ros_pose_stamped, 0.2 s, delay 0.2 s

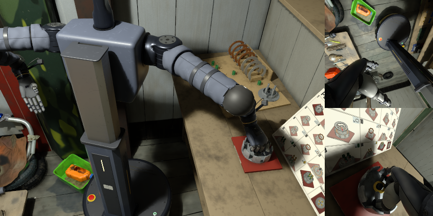R 41 -629 822, 1 -4 -100, -72 -69 2, 20, tips 16 22 106, 17 71 107, 6 45 65, -10 42 57, -22 41 52. L 11 377 911, -63 -77 -9, -1 -11 99, 96, tips 15 12 123, 21 -106 124, 4 -106 125, -13 -107 122, -28 -104 102. Base. Camera -802 -437 1798, 70 19 -69, 25 -97 -1
right_pose: {position: {x: 0.0407, y: -0.6293, z: 0.8223}, orientation: {x: 0.920, y: -0.392, z: 0.012, w: 0.018}}
right_gripper: {position: 0.0205}
right_thumb: {thumb_x: 0.0165, thumb_y: 0.0223, thumb_z: 0.1059}
right_index: {index_x: 0.0172, index_y: 0.0708, index_z: 0.1070}
right_middle: {middle_x: 0.0061, middle_y: 0.0448, middle_z: 0.0647}
right_ring: {ring_x: -0.0103, ring_y: 0.0416, ring_z: 0.0574}
right_little: {little_x: -0.0217, little_y: 0.0408, little_z: 0.0522}
left_pose: {position: {x: 0.0110, y: 0.3772, z: 0.9115}, orientation: {x: 0.703, y: -0.226, z: -0.243, w: 0.629}}
left_gripper: {position: 0.0960}
left_thumb: {thumb_x: 0.0151, thumb_y: 0.0120, thumb_z: 0.1231}
left_index: {index_x: 0.0211, index_y: -0.1057, index_z: 0.1242}
left_middle: {middle_x: 0.0040, middle_y: -0.1062, middle_z: 0.1253}
left_ring: {ring_x: -0.0125, ring_y: -0.1069, ring_z: 0.1215}
left_little: {little_x: -0.0281, little_y: -0.1044, little_z: 0.1022}
base: {forward: 0.0000, left: 0.0000, turn_left: 0.000}

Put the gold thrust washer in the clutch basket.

right_pose: {position: {x: 0.0408, y: -0.6288, z: 0.8201}, orientation: {x: 0.920, y: -0.392, z: 0.012, w: 0.016}}
right_gripper: {position: 0.0243}
right_thumb: {thumb_x: 0.0154, thumb_y: 0.0191, thumb_z: 0.1063}
right_index: {index_x: 0.0170, index_y: 0.0737, index_z: 0.1067}
right_middle: {middle_x: 0.0062, middle_y: 0.0448, middle_z: 0.0646}
right_ring: {ring_x: -0.0105, ring_y: 0.0414, ring_z: 0.0573}
right_little: {little_x: -0.0213, little_y: 0.0408, little_z: 0.0521}
left_pose: {position: {x: 0.0113, y: 0.3766, z: 0.9118}, orientation: {x: 0.703, y: -0.226, z: -0.244, w: 0.629}}
base: {forward: 0.0001, left: 0.0000, turn_left: 0.000}
